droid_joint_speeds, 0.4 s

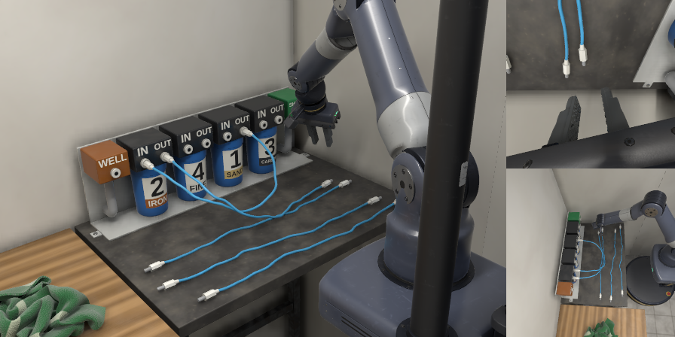R joints 19 49 77 -29 41 69, 578 -249 944, 15 -39 -91, 93 37 0, 29. Torso joints 554. Base. Camera -456 759 1557, 72 -54 -43, -62 -79 -4

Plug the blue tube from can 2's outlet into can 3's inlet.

[-0.04, 0.38, -0.14, -0.19, -0.01, 0.61, 0.73, 0.000, 0.000, 0.000, 0.000]
